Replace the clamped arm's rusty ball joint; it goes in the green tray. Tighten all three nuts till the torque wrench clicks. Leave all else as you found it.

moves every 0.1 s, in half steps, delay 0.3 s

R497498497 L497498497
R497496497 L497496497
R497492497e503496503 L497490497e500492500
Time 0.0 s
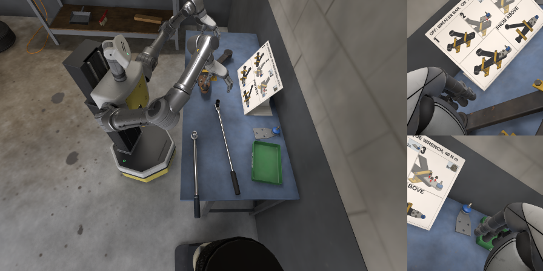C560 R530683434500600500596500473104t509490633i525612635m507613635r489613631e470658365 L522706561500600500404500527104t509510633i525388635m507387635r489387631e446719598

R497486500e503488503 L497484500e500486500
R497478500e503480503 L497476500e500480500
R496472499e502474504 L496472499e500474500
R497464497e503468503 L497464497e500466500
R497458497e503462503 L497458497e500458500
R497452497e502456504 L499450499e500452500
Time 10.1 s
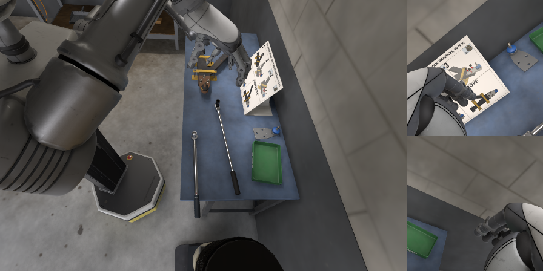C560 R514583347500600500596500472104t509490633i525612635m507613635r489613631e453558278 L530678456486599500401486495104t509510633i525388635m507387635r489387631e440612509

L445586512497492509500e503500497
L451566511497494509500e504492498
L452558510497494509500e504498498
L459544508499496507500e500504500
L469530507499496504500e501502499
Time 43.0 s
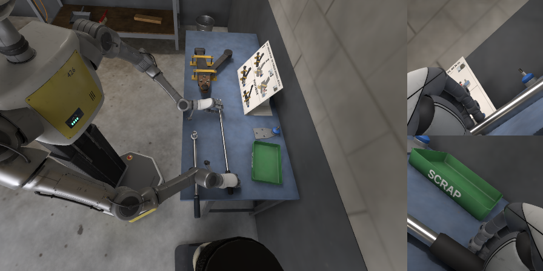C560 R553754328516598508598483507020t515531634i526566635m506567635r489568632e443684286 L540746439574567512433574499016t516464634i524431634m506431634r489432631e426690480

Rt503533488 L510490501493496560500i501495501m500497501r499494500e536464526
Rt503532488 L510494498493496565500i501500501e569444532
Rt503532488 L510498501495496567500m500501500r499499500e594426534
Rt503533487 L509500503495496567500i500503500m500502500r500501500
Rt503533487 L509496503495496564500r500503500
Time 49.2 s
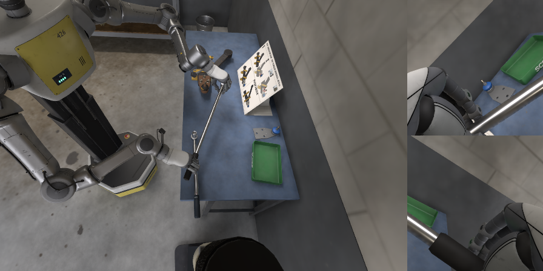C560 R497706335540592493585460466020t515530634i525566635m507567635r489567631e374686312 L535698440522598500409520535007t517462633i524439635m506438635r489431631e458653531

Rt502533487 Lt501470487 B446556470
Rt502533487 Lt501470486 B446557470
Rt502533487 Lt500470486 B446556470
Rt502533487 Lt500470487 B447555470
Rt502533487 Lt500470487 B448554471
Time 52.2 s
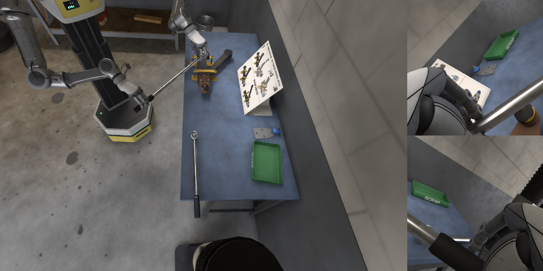C560 R436706415535592480569460439020t515530634i526566635m506567635r490567631e314686432 L508698502520598493426520564007t517462633i525439635m505438635r489431631e465653610

R494502503t502533487e504508498 L494500503t498471486e503510494
R496516502t502534487i497480492e504522498 L496514502t498471486e503524494
R494526500t502533487i498480492e504530498 L496524502t498471487e503532494
R496518499t502533487e504524498 L497518500t498470487e503526494
Rt502533487e506512500 Lt498471487
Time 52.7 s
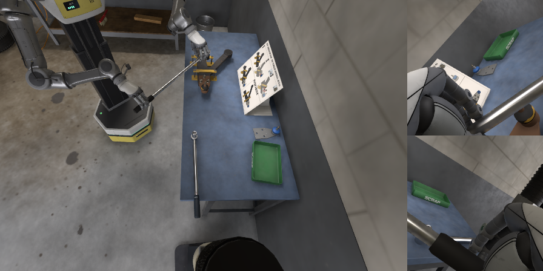C560 R436709416535592480569460439020t515530634i524566636m506566635r490567631e314688432 L508700502520598493426520564007t517462633i525439635m505438635r489431631e465655610

Rt502533487 Lt498471487
Rt502533487 Lt498471487
Rt502533487 Lt498471487
Rt502533487 Lt498471487
R490496505500502500500t502533487 L494494500500502500500t498471487
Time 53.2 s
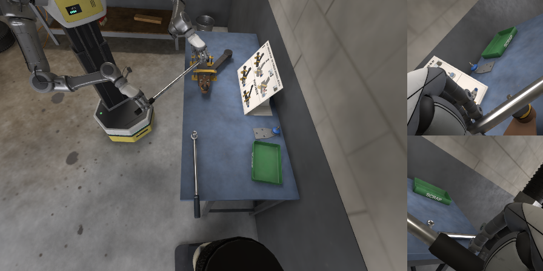C560 R436712415535592480569460439020t515530634i525565636m506566635r490567631e314692432 L508703502520598493426520564007t517462633i525439635m505438635r489431631e465658610

R474498516500506500500t502533487 L492496500500506500500t498471487
R454502531500510500500t502533487 L487500502500510500500t498471487
R438506546500516500500t502533487e473530529 L484504502500516500500t497471487
R431508556500520500500t502533487e470534538 L483506503500520500500t497471487r500505498
R424510566500522500500t502533487e472540548 L484510502499522501500t497471487
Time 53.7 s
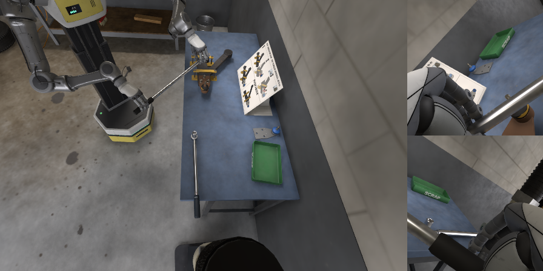C560 R432713418534592478566461437019t515530634i525565636m506566635r490567631e311694434 L507704501520598492429520567007t517462633i525439635m505438635r489431631e465658611

R423514573500524500500t502533487e473544557 L484512502499522501500t497471487
R423514579499524501500t502533487e479546563 L484512502499524501500t497471487
R428514583499524501500t502533487e485542568 L483512503500524500500t497471487
R430514586500526503500t502533487e489540572 L483512503500524500500t497471487r500504499
R433514588501526501500t502533487e494536577 L485512505499524501500t497471487
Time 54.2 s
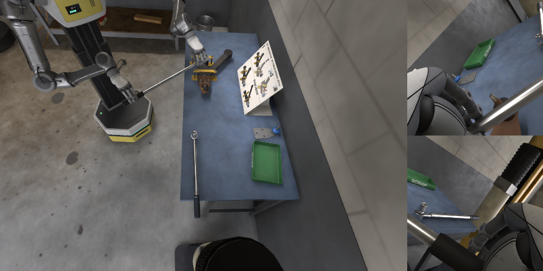C560 R414716434529591472553460425019t515530634i525565636m506566635r490567631e303705447 L504708501517598488443520580007t517462633i525439635m505438635r489431630e464655615

R438514592501526501500t502533487e498536581 L486512503499526501500t497471487
R443514595501526501500t502533487e498540608 L487512505499524501500t497471487
R449516598500526503500t502533487e498538622 L487512505500524500500t497471487
R453516599500524503500t502533487 L487512505500524500500t497471487
R459514599499524501500t502533487e499520623 L489512503499524501500t497471487
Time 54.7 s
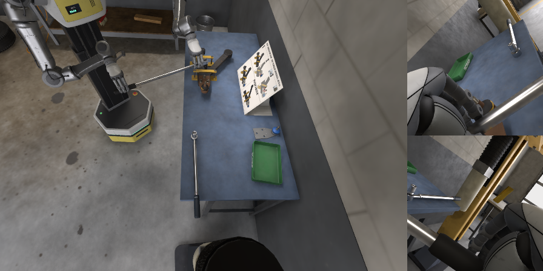C560 R399721456522591466535460415019t515530634i525565636m506566635r490567631e300715468 L501714502514598484462520590007t517462633i525439635m505438635r489431631e465651617

R465512593500524500500t502533487e493514645 L490510502499524501500t497471488i497515494
R471510583500520500500t502533487e494506632 L492506503500520500500t497471488m501508497
R478508570501516501500t502533487e504498586 L492504503500516500500t496471487
R483506553501512501500t502533487e515498534 L492502503500512500500t496471487
R488502536500510500500t502533487e520498505 L494498500500508500500t496471487r499505498
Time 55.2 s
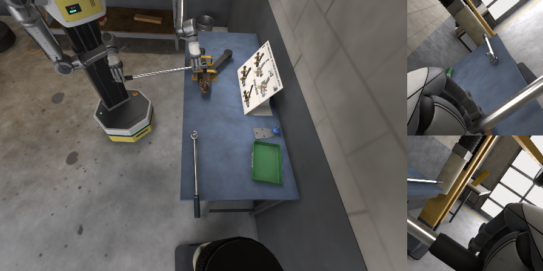C560 R389725479514591462517460410019t515530634i525565636m506566635r490567631e298720501 L499718503510598481482520596007t517462633i525439635m506438635r489431631e467645616

R493498519t502533487e515500495 Lt496471487m499508496
Rt502533487 Lt496471487
Rt502533487 Lt496471487
Rt502533487 L496492502500500500500t496471487
Rt502533487 L496492502t496471487
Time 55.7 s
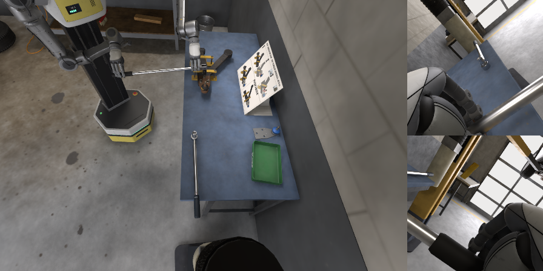C560 R388727487511591461510460409019t515530634i525565636m506566635r490567631e301719505 L499720503509598481488520597007t517462633i525439635m507438635r488431631e469642615

Rt502533487 Lt496471487
R493498502t502533487r499496499 L494494503t496471487r500504499
R487504507493500499500t502533487e490500507 L489502509493500499500t496471487
R485508513487500499500t502533487e483500515 L486510515487500499500t496471487
R486510515487500499500t502533487r500495498e485500519 L488514516487498499500t496471487r500505498
R493510510490500499500t502533487e491500516 L493510510490498499500t496471487
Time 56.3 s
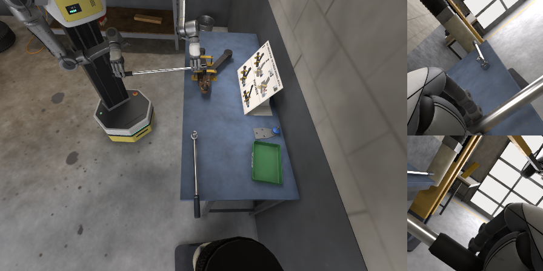C560 R387727488511591461510460409019t515530634i525565636m506566635r489567631e300719505 L498720503509598480488521597007t517462633i525439635m506438635r488431631e468642616

R497508503t502533487e497500509 L499506501494500500500t496471487
R501504496t502533487e503500503 L503502497t496471487
R501502496t502534487 L503498494t496471487r500504499
R500500497t502533487 L501498499t496471487
R500498500t502533487 L501496499t496471487
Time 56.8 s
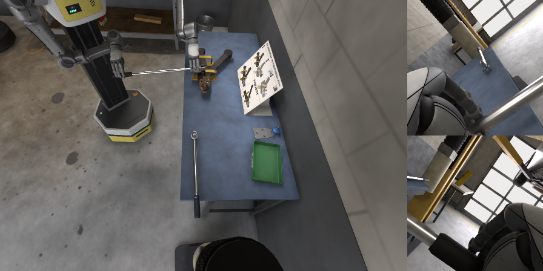C560 R386730490511588453510452413019t515530634i525565636m506566635r489567631e298719508 L497724505509596472489529595007t517462633i525439635m506438635r488431630e465648619

R501498499t502533487 L503498500t495471487
R503498497t502533487 L503500497t495471487
R503498497t502533487 L503498497t495471487
R500498497503500500500t502533487 L503494497501498499500t495471487
R500498497t502533487 L503494497504498498500t495471487r500505498
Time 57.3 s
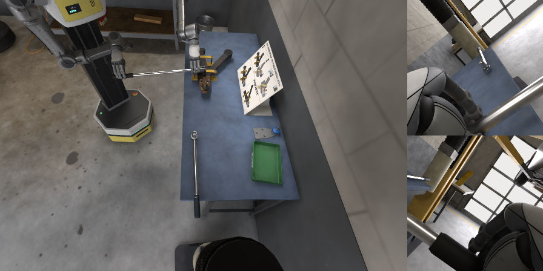C560 R387732488511588453510452413019t515530634i525565636m506566635r489567631e298719508 L499725504509596472489529595007t517462633i525439635m506439635r489431630e466649617

R500500497506498500500t502533487r500496499 L500498497507498501500t495471487
R497502497510498501500t502533487 L497500497510500501500t495471487
R496504496513498501500t502534487 L496500496513500501500t495471487
R496502496513500501500t502534487 L496498496513498501500t495471487
Rt502534487 Lt495471487r500504499
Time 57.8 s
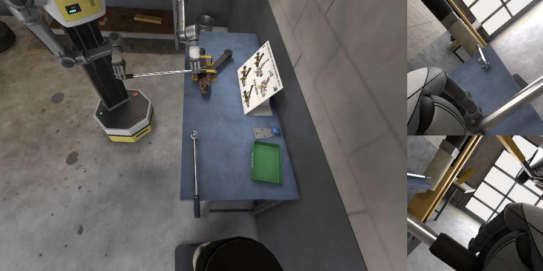C560 R388733488511589456511455411019t515530634i525565635m506566635r489567630e298719509 L499727503508597475488525596007t517462633i525440635m506439635r489431630e467648615

Rt502534487 L496494502t495471487
Rt502534487 Lt495471487
Rt502534487 Lt495472487
R496496499t502534487 Lt494475490i498513495m500507497
Rt501534487 Lt493480492i499510496m500505498
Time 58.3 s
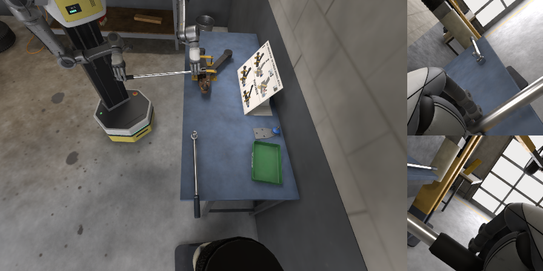C560 R388734488510592463511462408019t515530634i525565635m506566635r489567631e297719509 L499728503508598482488519597007t517462633i525440635m506439635r489431631e469646612

R496496499t501534487 L494498500500498500500t492483493i499509496m500504498r499503499
R496496499t501534487 L484508496t493485494i498507497
Rt501534487 L469518492499500499500t493486495m499503498
R496496499t501534487 L447526489500502497500t493486495r500503499
R496496499t501534487 L429526485t493488496i499507497m500502499r501500501
R496496499500500497500t501534487 L410524484507500498500t500487495i499507497
R496496499t501534487 L399526485516500501500t500488495i498509496m500502499
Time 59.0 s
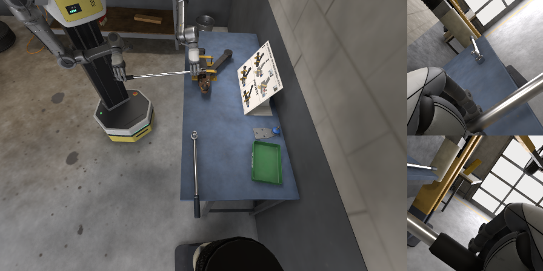C560 R388734487510592462511462408019t515530634i525565635m506566635r489567631e297719509 L496731502508598481487520597000t518456631i524443634m506442633r488433630e466653614

R494496500t501534487 L395518486524500504500t498510504i500495502m500495503r500499501
R496498499t501534487 L396510488531498505500t498508504m500496503r500502501
Rt501534487 L399502490537498505500t499503501i501500500m500498501r500506500e518504446
Rt501534487 L408502493536498506500t500502501i501498500m500499500
Rt501534487 L443500496i500499500
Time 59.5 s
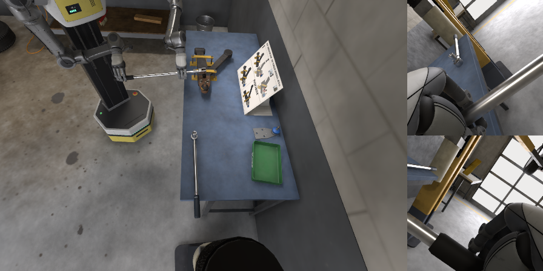C560 R388735487511592463510461408019t515530634i525565635m506566635r489567631e297719509 L473737499508599494487507599000t518456632i524442634m506441634r489432631e462664610

R494496500t501534487 L476498499509500503500i500498501m500499501r500501500
Rt501534487
Rt501534487
Rt501534487
R497494500t501534487
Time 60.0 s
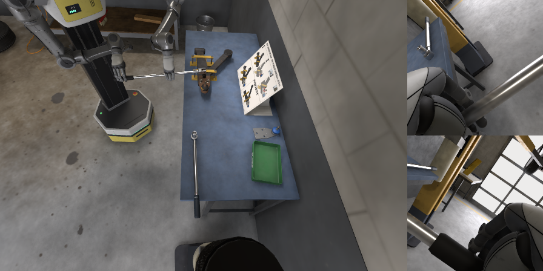C560 R388735487511592463510461408019t515530634i525565635m506566635r489567631e297719509 L458737499505599513486488598005t517460634i525439635m506439635r489439631e465665603

Rt501534487
Rt501534487
Rt501534487
Rt501534487
Rt501534487 L494498500
R494494500t501534487 L479498499506500500500
Rt501534487 L460498496513500501500
R494496497t501534487 L449498493516498501500
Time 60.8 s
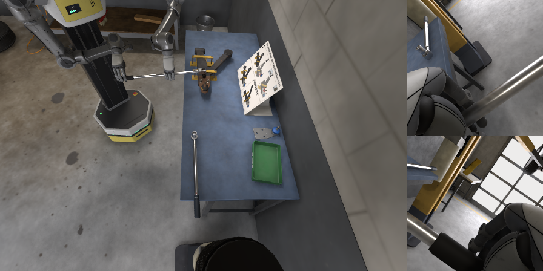C560 R388735487511592462510461408019t515530634i525564635m506566635r489567631e297719509 L458737499505599513486488598005t517460634i525439635m506439635r489438631e465665602

Rt501534487m500492497 L443498493517498502500
Rt501534487 L425500492516500501500
Rt501534487 L405498487513500501500
Rt501534487 L391496482
Rt501534487 L389494481
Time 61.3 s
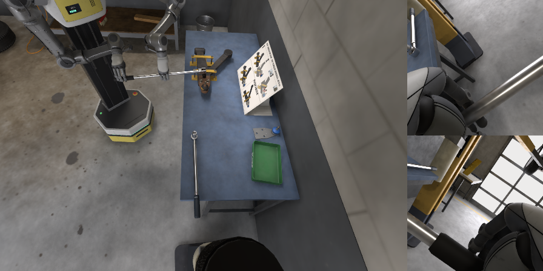C560 R388735487511592462510461408019t515530634i525564635m507566635r489567631e297719509 L446738499503597525486476596005t517460634i525439635m506439635r489438631e464669594

Rt501534487 L398496483
Rt501534487 L409496486e477536454
Rt501534487 L426498488e480528460
Rt501534487 L443498490
Rt501534487 L463498495
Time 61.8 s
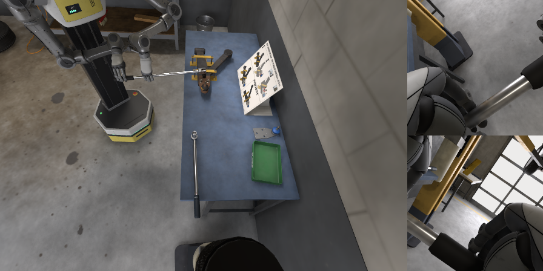C560 R387735487511592462510461408019t515530634i525564635m507566635r489567631e297719509 L420737495503596528485473595005t517460634i525439635m506439635r489438631e458681582

Rt501534487
Rt501534487
Rt501534487
Rt501534487
Rt501534487
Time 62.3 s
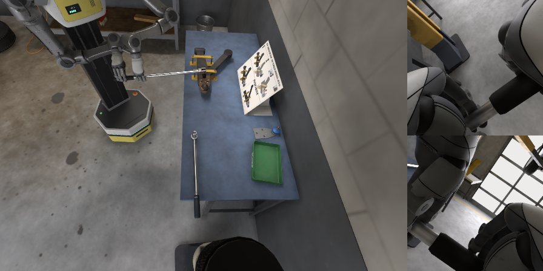C560 R387735487511592462510461408019t515530634i525564635m507566635r489567631e297719509 L412737494503596528485473595005t517460634i525439635m506439635r489438631e455685578

Rt501534487 Lt500498500i500503500m500503500r500503500
Rt501534487 L496498499501502501500t501496500i500505500m500505500r500505500
Rt501534487 Li500505500m500505500
Rt501534487i497481492 L497498500500500500500t501496501i500500499m500504500r500504500
Rt501534487 Lt500497500
Rt501534487 Lt500495498i498507498m500502499r500504500
Rt501534487 Lt502483492i497514496m500504497r500504500
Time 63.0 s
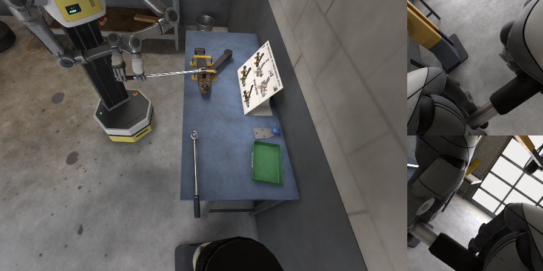C560 R387735487511592462510461408019t515530634i525564635m507566635r489566631e297719509 L412737493503596528486472595000t517457634i526441636m506444636r489443631e455684577

Rt501534487 Lt503472485i496520492m499508495r500504500
Rt501534487 Lt503471484i496522490m499508495r500505497
R494502497500498500500t500520494i498489496m500496498r500498500 Lt503472485i496522490r500506497
Rt500502500i500499500m500499500r500499500 Lt502474486
R494500497t500499500i500501500m500501500r500501500 Lt502475487i496522489r500503499
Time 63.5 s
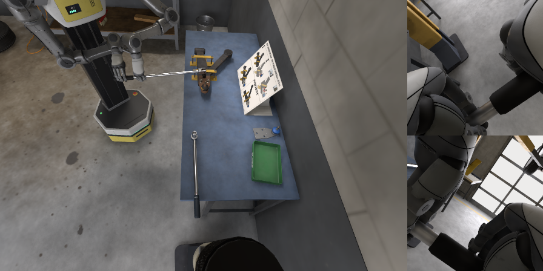C560 R387735487511592462510461408019t515530634i525564635m507566635r489566631e297719509 L412737493503596528486472595000t518451632i525442636m506448633r489447631e455684578

R494498497501502499500 Lt502475487i496523489
Rt500501499i500501500m500502500r500502500 Lt502475487
R496498502500500500500t500501499i500502500m500502500r500502500 Lt502474487i495521490
R496504499496498499500t500498499i500505500m500505500r500505500 Lt502474487r500504498
R494516497490498496500t499495500i500511500m500509500r500509500 Lt502475487
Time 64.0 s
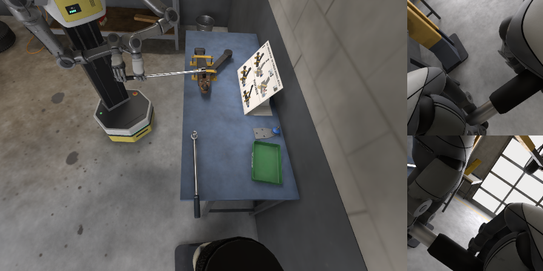C560 R387736487511592463510462408024t515526634i525565635m507567635r489567631e296719509 L412738494502596528486472595000t518451632i525443636m505449632r489448631e455684578

R493528493484500493500t499495500i500510500m500509500 Lt502475487i494521490
R493532493480502492500t500497500r500506501 Lt502475487
R494526495483500492500t500501500 Lt502475487r500503499
Lt502475487i495522489
Rt500502501 Lt502475487
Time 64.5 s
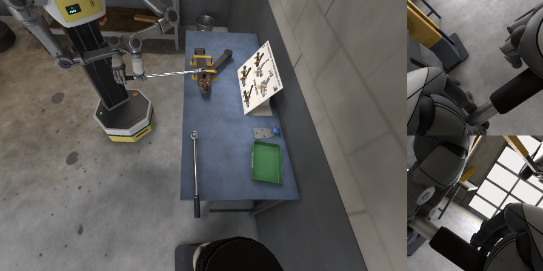C560 R387740486514587453508452413039t514521634i525577635m507577635r489577631e294720507 L412738494503596528486472595000t518451632i525443636m505449632r488448630e455685578

Lt501475487r501504498
Rt500501500 Lt501475487
Rt501503500i500497500m500498501r500496500 Lt501475487
R497498500501502499500t501506500i500493500m500494501r500493500 Lt501475487
Rt501509500i500490500m500491500r500490500 Lt501475487
R496498502500500500500t502511500i500489500m500489500r500489500 Lt501475487
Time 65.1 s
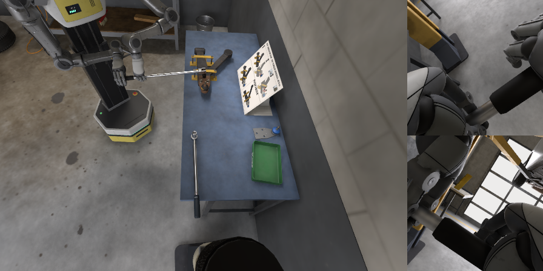C560 R387742485516585450508449415037t514524634i525577635m507577635r489577632e294720506 L412738494503596528486472595000t518451632i526443635m505449632r489448631e455684578

R496496502t502511500i500494500m500489500r500494500 Lt501475487
Rt501504500i499494500m500495500r500494499 Lt501476487
Rt501504500m499496500 Lt501476488
R497498503t500502499i499497499m499498499r500497500 Lt501476488
R497496503t501508498i499495498m500496499 Lt501476488
